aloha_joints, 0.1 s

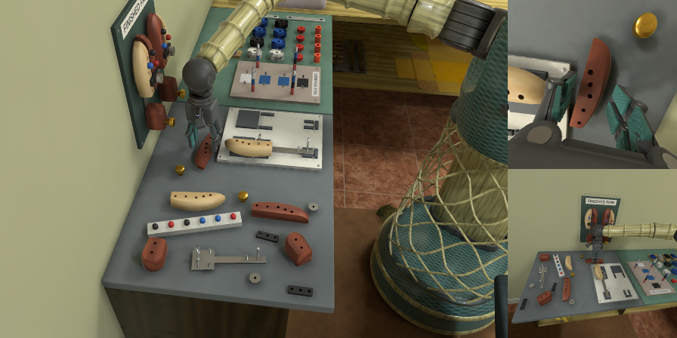R joints 117 76 51 90 -84 -77 -15, 684 -669 46, 0 1 -100, 44 -90 -1, 58. Torso joints 588. Base. Camera 1350 99 953, -53 -46 -71, -66 75 2
[2.042, 1.326, 0.883, 1.579, -1.462, -1.345, -0.253, 0.52, 0.588, 0.000, 0.000, 0.000]

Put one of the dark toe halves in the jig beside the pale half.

[2.032, 1.325, 0.876, 1.580, -1.464, -1.326, -0.252, 0.52, 0.588, 0.000, 0.000, 0.000]
